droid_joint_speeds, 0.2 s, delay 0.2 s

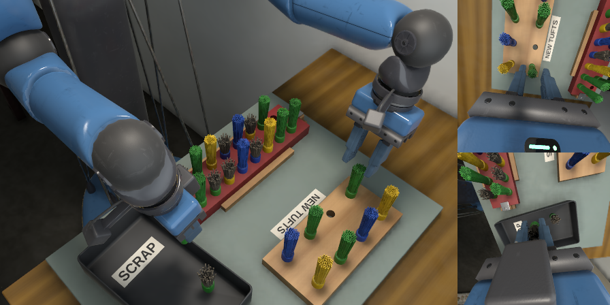R joints 2 -1 110 15 -110 -89, 423 -172 952, -1 25 -97, 100 4 0, 22. L joints -5 14 90 14 -101 100, 522 121 943, 1 -25 -97, -100 -4 0, 33. Torso joints 800. Base. Camera 717 -353 1549, -46 42 -78, 68 74 0

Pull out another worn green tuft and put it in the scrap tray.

[0.02, 0.01, -0.02, 0.00, 0.01, -0.02, 1.00, -0.01, 0.01, -0.01, 0.00, 0.00, 0.01, 0.65, 0.000, 0.000, 0.000, 0.00]
